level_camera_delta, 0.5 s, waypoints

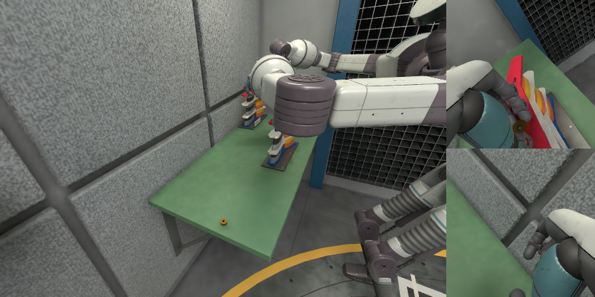R 168 298 1123, 0 100 0, -99 0 12, 31, tips 24 22 136, 24 94 138, 9 54 93. L 250 353 951, -1 100 1, -55 0 -84, 16, tips 21 -38 153, 34 -74 155, 8 -75 154. Base. Camera 1422, -4 49 87, 100 8 0

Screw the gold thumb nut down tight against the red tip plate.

R499501501500500500500t500500500i500500500m500500500 L499501501500500500514t500507500i499490499m501493500 B500500500
